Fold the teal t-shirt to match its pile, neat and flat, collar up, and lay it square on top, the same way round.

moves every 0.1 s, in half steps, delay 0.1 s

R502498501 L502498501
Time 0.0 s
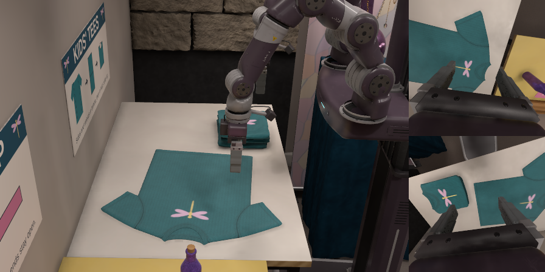C530 R549672633499600500492500400094e593562646 L524690541500600500491500400094e564575550

B503504500
B510514500
R501500498 B519527500
B526538501
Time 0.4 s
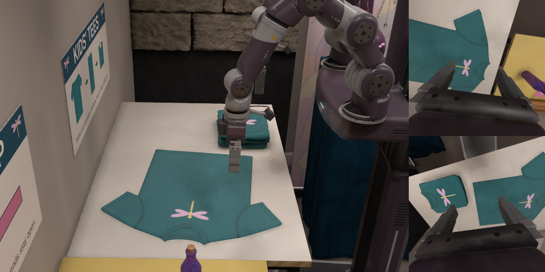C530 R547672630499600499492499400094e591562644 L522689539500600499491499400094e562575548

B530544501
B531546501
B529542501
B523533501
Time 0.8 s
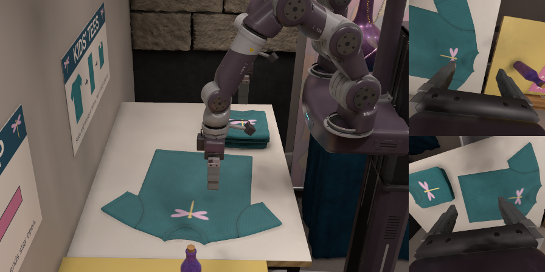C530 R529672608500600500492500400094e574562623 L505690517500600500492500400094e545575527

B515520500
hold
hold
hold
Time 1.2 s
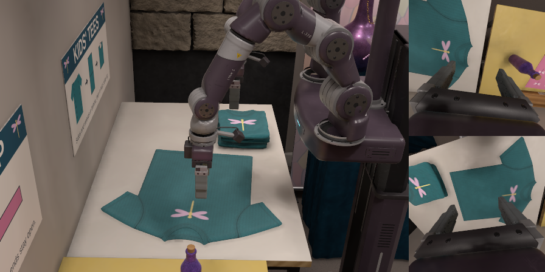C530 R525672604500600500492500400094e570562618 L501690513500600500492500400094e541575522

hold
hold
hold
hold
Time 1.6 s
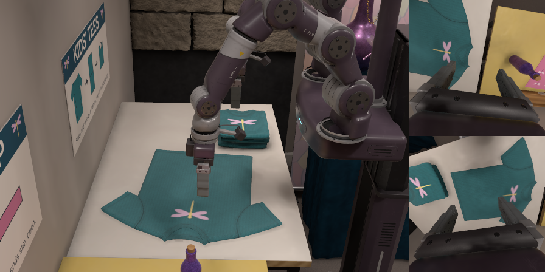C530 R526672605500600500492500400094e570562618 L501690513500600500492500400094e541575522

hold
hold
hold
R491506509500492500500 L493502506500508500500
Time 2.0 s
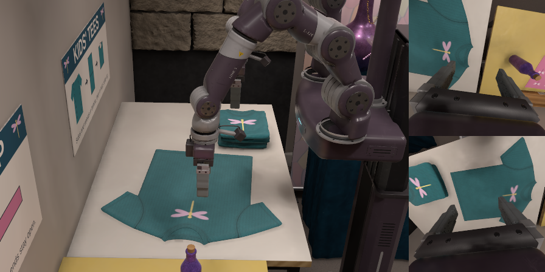C530 R526672605499600500492500400094e570562618 L501690513500600500492500400094e541575522

R478514519500486500494 L484506510500516500494
R471518526500482500500 L480508515500520500500
R470520528500478500496 L479508517500522500497
R471522531500476500500 L481510518500526500500
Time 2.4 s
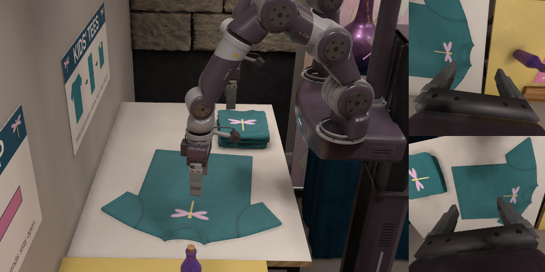C530 R521675609500600500503500400084e566564619 L498691515500600500480500402085e539577523

R470524532499474502496 L479512517499528502495
R465526533499472502500 L476514518499530502500
R463530534502470501495 L474514519500532500496
R462532535502468501500 L473518521500532500500
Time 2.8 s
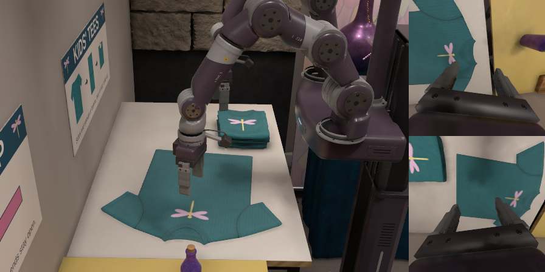C530 R514681615500600499523499403075e558568621 L493694519500600499460500408076e535580525

R462534535499468502495 L473520521502534501495
R465534534499468502500 L473520521501536503500
R465536534502466501495 L474520519499536502494
R465538534502464501500 L474524519500538500500
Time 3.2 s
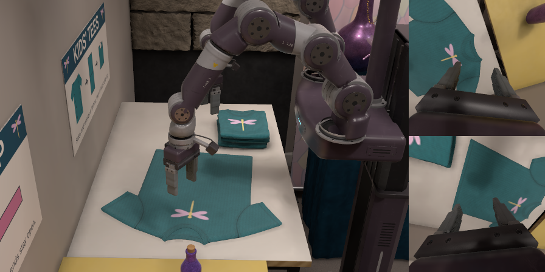C530 R505689623500600499545499411065e549575625 L486699523500600500438500422065e530586527

R465540533500464500495 L474526519500538500495
R466540531499464502500 L475526517502538501500
R467540529501464503495 L477526516501538503495
R471540526501464503500 L479528517499538502500
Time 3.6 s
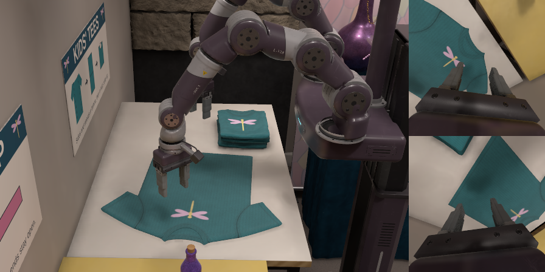C530 R497698630500600499567499426055e540583629 L480705527501600500418501442055e525592529

R473542525502462501495 L480528515499540502495
R474542523500464500500 L481528513502538501500
R477542522499466502497 L481530513502536501500
R480542520499470502500 L481532513499530502500
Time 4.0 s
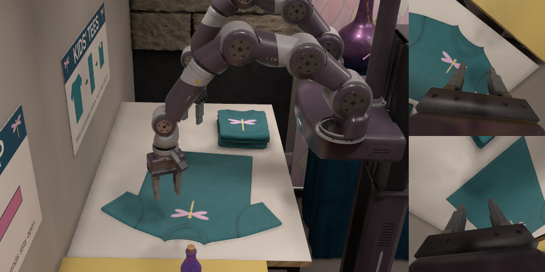C530 R491707635501600500585499447047e534592632 L476711530500600500405500468050e521599531

R481540518501476503500 L484530510499526502496
R482540516502480501500 L487530509500522500500
R484540515500482500497 L489532510500520500500
R485540513499482502500 L490534508499520502500
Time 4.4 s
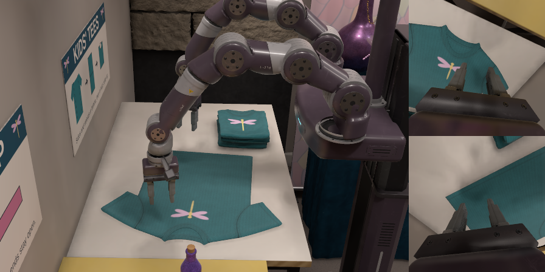C530 R487717639501600500593499463044e529602634 L472719532501600500401501487046e518607533

R488538512501482503500 L488532508501520503496
R491536511502482501500 L490530507502518501500
R491534509500484500497 L493530506500516500500
R492532507499486502500 L493528506499516502500
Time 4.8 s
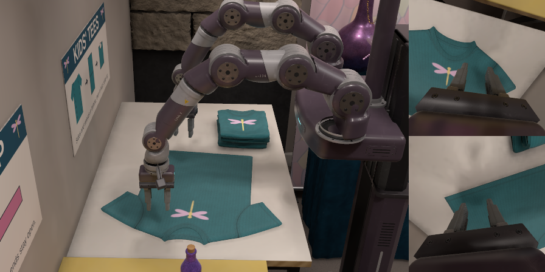C530 R483726641501600500597499477041e525612636 L469727534501600500400501502042e515616534

R493530506499486502500 L494526504499514502500
R495526506499488502500 L497524503500512500500
R498522505500490500500 L497520503502512501497
R499512502 L499510502
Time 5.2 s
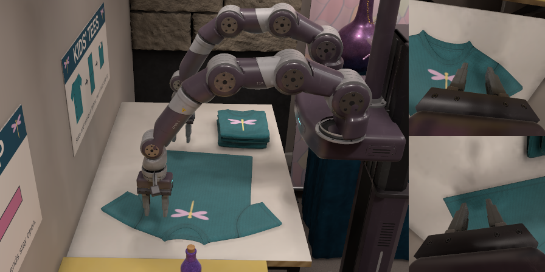C530 R482732643500600499599500485041e524617637 L468732535501600500401501511042e514621534

hold
hold
hold
hold
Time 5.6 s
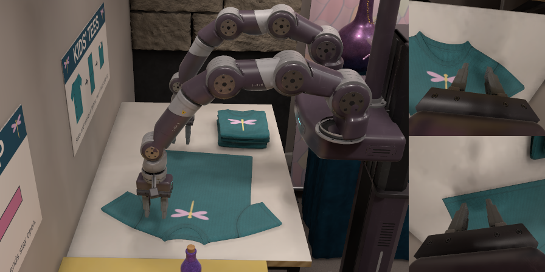C530 R482733643500600500599499487041e523619637 L468733535500600500401500513039e514622534

hold
hold
hold
R504496500 L503496499
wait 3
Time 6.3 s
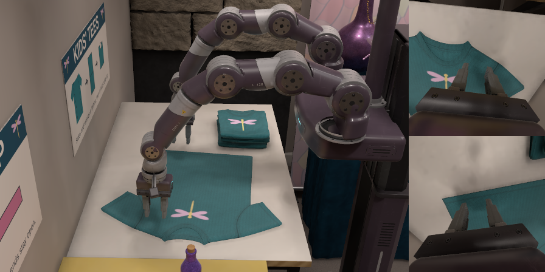C530 R482733643500600500599500487041e524619637 L468733535500600500401500513039e514622534

R500504500 L502504501
R498510499 L500510500
R497514501 L498514499
R497516501 L497516501
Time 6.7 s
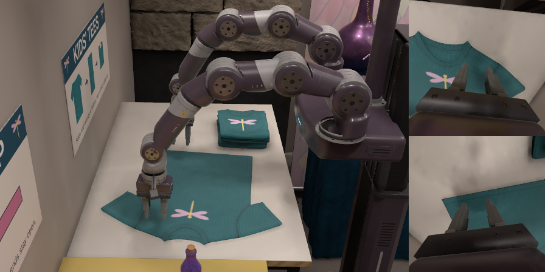C530 R482734643501600500599499487041e523620637 L467734535500600500401500513039e514623534

R496518500 L497518501
R496518500 L497518501
R496520500 L498520499
R496518500 L498518499
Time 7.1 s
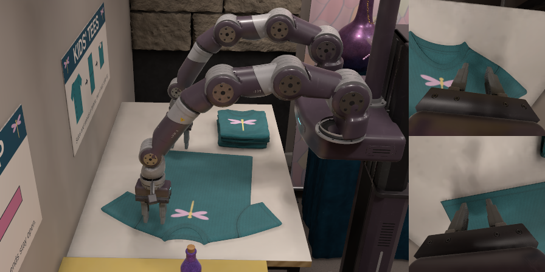C530 R480739643501600500599499487041e522624638 L466738535500600500401500513039e513628534

R497516501 L498516499
R500512500 L498512499
hold
R500500500
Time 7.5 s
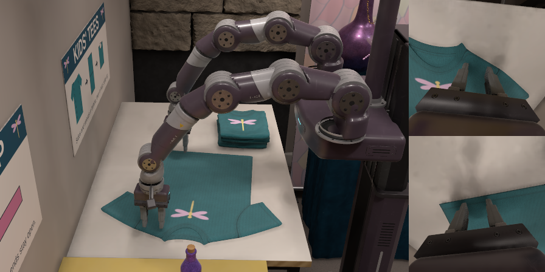C530 R479742643501600500599499487041e522629638 L465742535500600500401500513039e513632534

hold
hold
R503502499 L502502501
R503504499 L502506501
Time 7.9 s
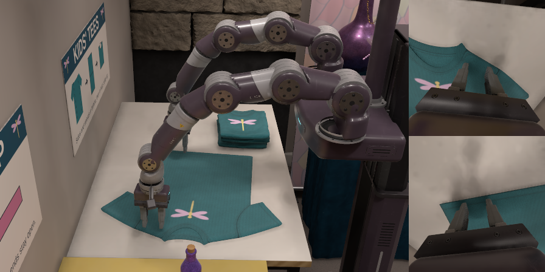C530 R479742643500600500599500487041e522629638 L465742535500600500401500513039e513633534

R503504499
L503500499
hold
hold
R502498501 L502498501
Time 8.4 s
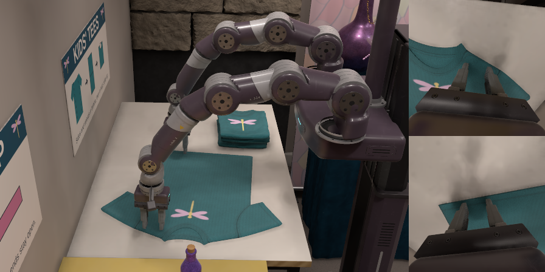C530 R479743643500600500599499487041e522630638 L466743535500600500401500513039e513634534

R502500501 L502500501
hold
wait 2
R503500499 L503500499
R503502499 L503502499
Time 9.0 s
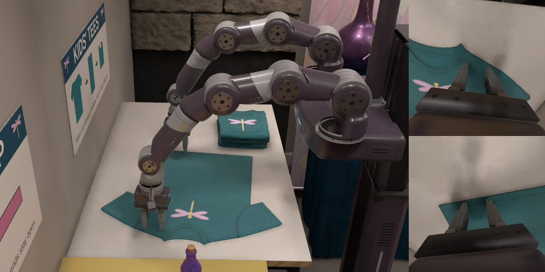C530 R479744643500600500599500487041e522630638 L465743535500600500401500513039e513634534

hold
R500500500
hold
hold
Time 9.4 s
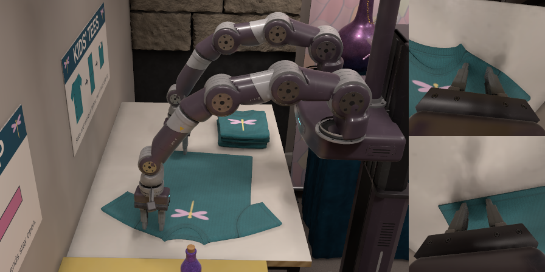C530 R479744643500600500599500487041e522631638 L465744535500600500401500513039e513635534

R504500500 L502500501
L502502501
R502500501
R500500500500500500497
R502498501500500500496 L503498499
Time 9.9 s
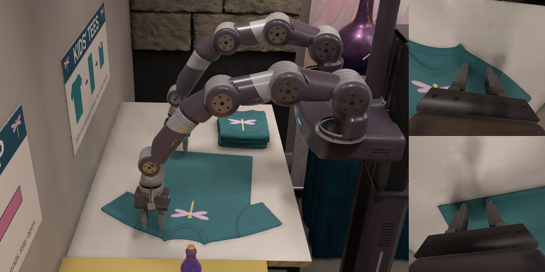C530 R479745643500600500599500487041e522631638 L465745535500600500401500513039e513635534

R503498499
R503498499499500502503
hold
hold
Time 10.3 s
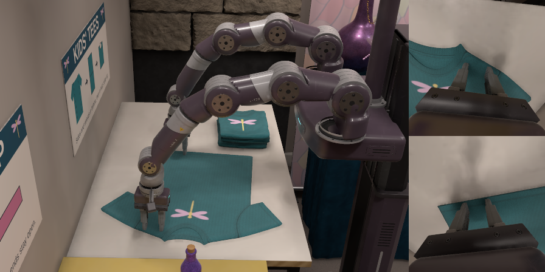C530 R479745643500600499599500487040e522631638 L465745535500600500401500513039e513635534

hold
R502500501 L502500501
R502502501 L502502501
hold
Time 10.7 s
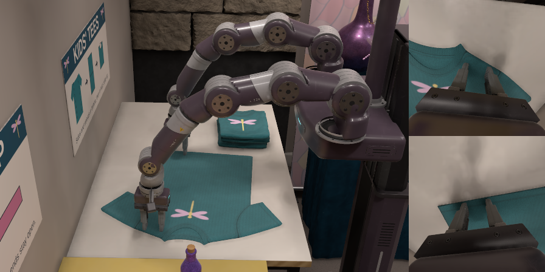C530 R479745643500600499599500487040e522631638 L465745535500600500401500513039e513635534

hold
hold
R503500499 L503500499
R503502499 L503502499
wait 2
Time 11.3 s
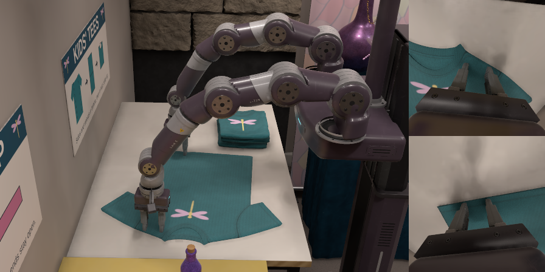C530 R479745643500600499599500487040e522632638 L465745535500600500401500513039e513636534

hold
R502502501500500500494 L502500501500500500496
hold
hold
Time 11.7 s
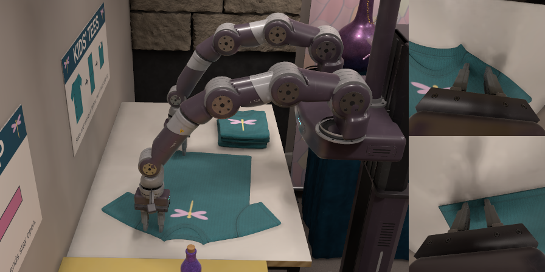C530 R479745643500600500599500487035e522632638 L466746535500600500401500513035e513636534

R503502499
R503502499501500498497 L503500499500500500496
hold
R503502499500500500500
hold
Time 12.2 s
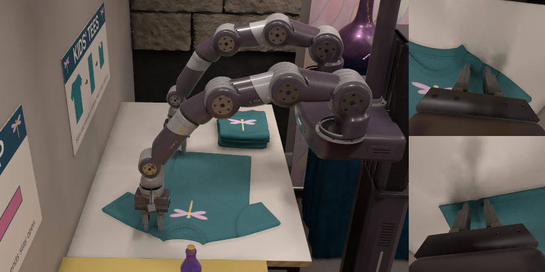C530 R479745643500600500599500487032e522632637 L466746535500600500401500513031e513636534

R504502500500500500495 L500500500498500499496
hold
hold
hold
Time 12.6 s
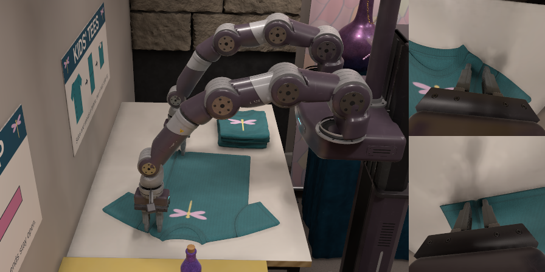C530 R479745643500600500599500487027e522632637 L465746535501600500401501513027e513637534

R503502499500500500496 L503500499501500503496
hold
L503500499500500500500
hold
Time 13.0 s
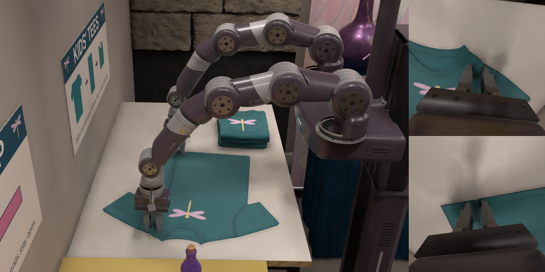C530 R479745643500600500599500487023e522632637 L465746535499600500401499513023e513636534

R504502500498500499496 L502500501500500500496
hold
R504502502500500500500
hold
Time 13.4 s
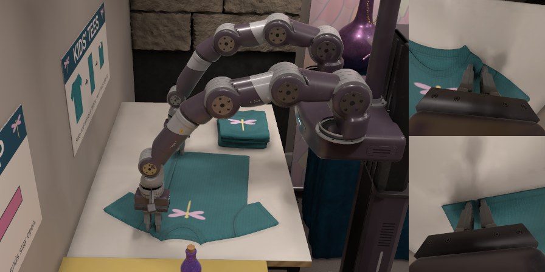C530 R479745643500600500599500487019e522632638 L465746535500600500401500513019e513636534

R503502499500500500496 L502500501500500500496
hold
hold
hold
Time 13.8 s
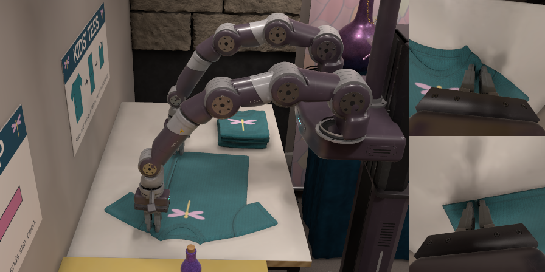C530 R479745643500600500599500487015e522632637 L465746535500600500401500513015e513636534

R503502499500500500496 L503500499500500500496
hold
hold
hold
R504502502500500500497 L502500501500500500497
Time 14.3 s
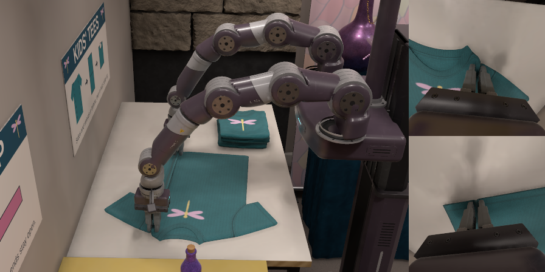C530 R479745643500600500599500487012e522632637 L466746535500600500401500513012e513636534

R504502502500500500497 L502500501500500500505
L502500501500500500490
hold
R503502499498500499497 L502500501500500500504
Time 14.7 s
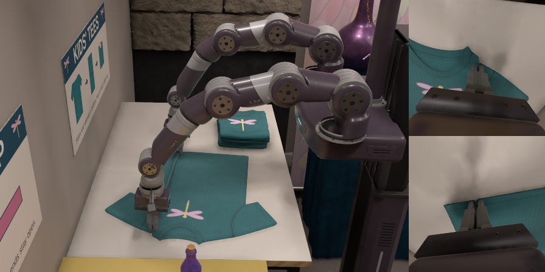C530 R479745643500600500599500487009e522632637 L465746535500600500401500513003e513636534

hold
hold
L503500499500500500497
hold
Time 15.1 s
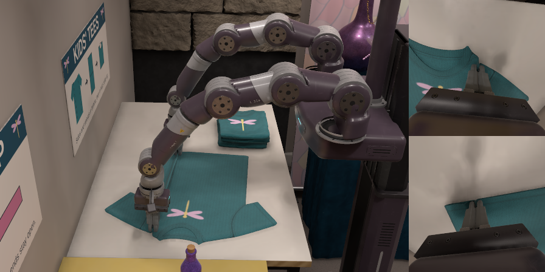C530 R479745643500600500599500487005e522632638 L466746535500600500401500513005e513637534

R504502502500500500509 L502500501500500500504
R504502502500500500490 L500500500500500500495
R503502499
R503502499
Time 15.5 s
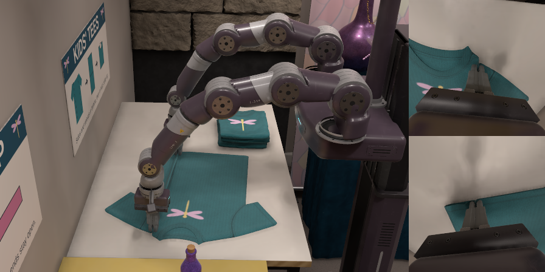C530 R479745643500600500599500487004e522632638 L465746535500600500401500513003e513637534

hold
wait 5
R503494499 L503492499
R503486499 L503484499
R502478501 L503476499
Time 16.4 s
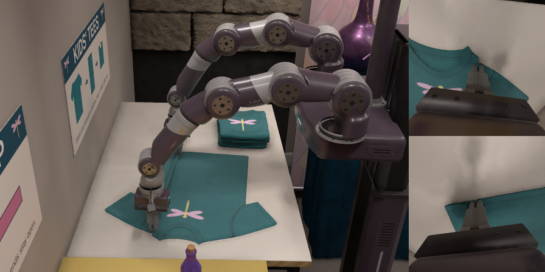C530 R479745643500600500599500487004e522632638 L466745535500600500401500513003e513636534

R504474502 L504472500
R504470500 L502470501
R503470499 L502470501
R503466499 L502466501
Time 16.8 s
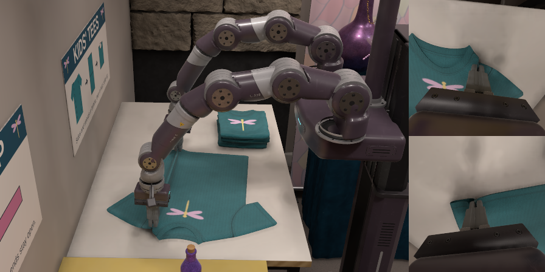C530 R479740643500600500599500487004e522627638 L466740535500600500401500513003e513631534

R502464501 L503464499
R502462501 L503460499
R502460501 L503458499
R503456499502500501500 L502456501499500502500
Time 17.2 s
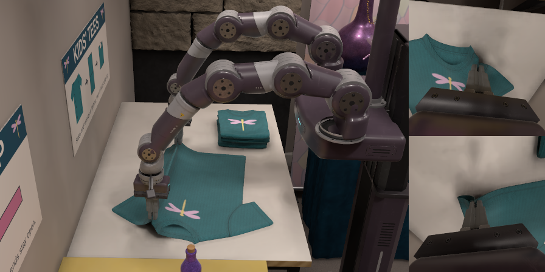C530 R479733643500600500599500487004e523620638 L466733535500600500401500513003e514624534

R501452498501500503500 L502454501
R500448500500498504500 L501448498500498504500
R497446501499498506500 L501444498501498507500
R496444500501498507500 L501442498501498507500
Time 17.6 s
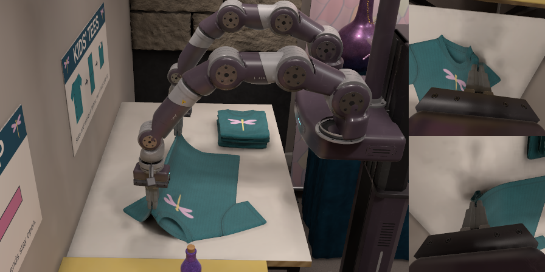C530 R479723643498600500599502488004e525611637 L465723535498600500401498513003e515615534

R494442499501498507500 L501440498499498506500
R492438499501498507500 L501438498499498506500
R492436499499498506500 L500436500501498507500
R491436500501498507500 L498436499502498505500
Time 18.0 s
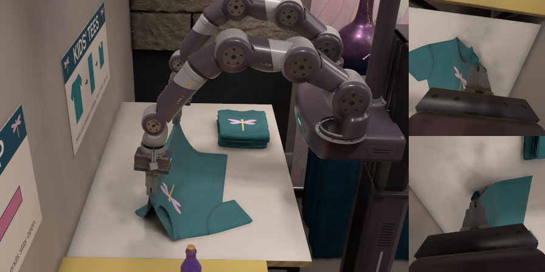C530 R477711643492600501599508489004e529601636 L465711534492600500401492511003e519603534

R489436499501498507500 L499434497501498507500
R487436499501498507500 L499434497501498507500
R489434499501498507500 L501436498501496507500
R489436499501498507500 L499436497501496507500
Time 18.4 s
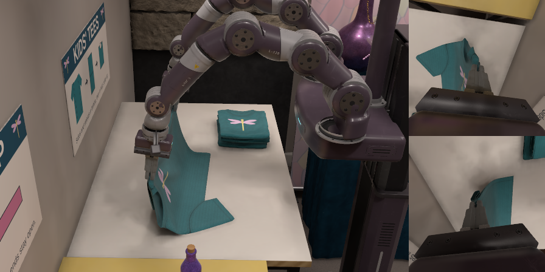C530 R475697643487599501599513490004e533592636 L464697534487599501401487510003e524593533

R487438499501496507500 L496436498500498509500
R487438499500496509500 L496438498500498509500
R485438500499498511500 L496438498500498509500
R485438500499498511500 L495438498500498509500
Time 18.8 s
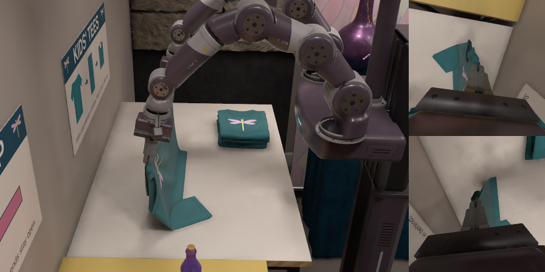C530 R472684642481598501598519492004e538585635 L463684534481598501402481508003e530584533

R485440500500498509500 L492438499500498509500
R485442500500498509500 L489442499500498509500
R483442499500498509500 L489444499500498509500
R480444500502498510500 L489446499500498509500
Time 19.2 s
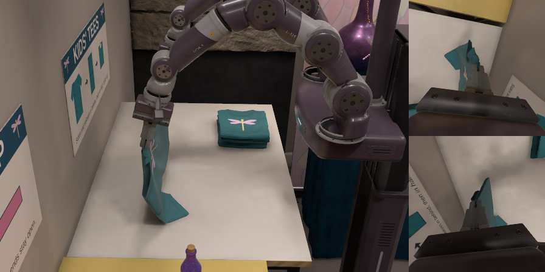C530 R468672642474597501596526494004e542579634 L461671533474597501404474506003e535578533

R480448500502498510500 L490446498501498512500
R480452500500498509500 L490452498502498510500
R480454500500498509500 L487454499500498509500
R478458499499498511500 L485458500500498509500
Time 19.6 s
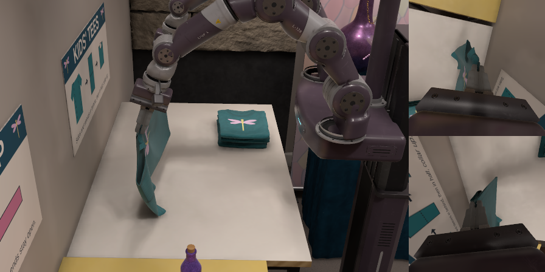C530 R463661642468595501595532495004e545576634 L459660533468595502406468505003e540574533

R476462500499498511500 L482460501500498509500
R473464501500498509500 L480464500500498509500
R473466501500500509500 L478466501499500511500
R473470501500500509500 L476468500499500511500
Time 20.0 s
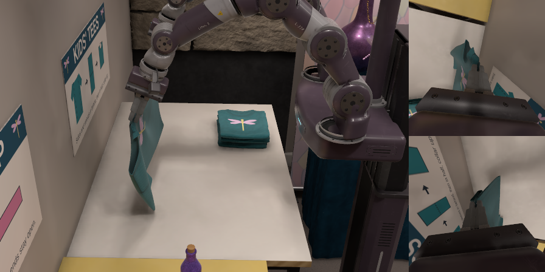C530 R458652642462593501592538496004e545575634 L454652533462593501408462503003e541572533

R473472501500498509500 L478470501500498509500
R473474501500498509500 L478474501501498507500
R475476502500500509500 L478478501501500507500
R478478501501500507500 L480480500501500507500
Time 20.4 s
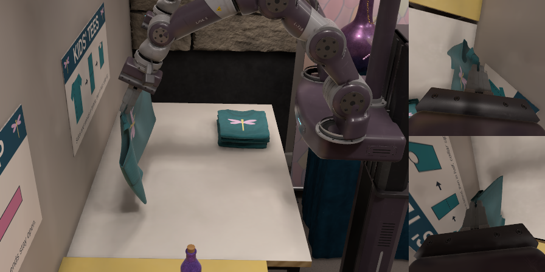C530 R452647642457590501590543497004e544576634 L449646533456590501410456503003e541572533

R482482501501500507500 L482480501499498506500
R489488499 L491486500
R498494499
L502498501501500503500
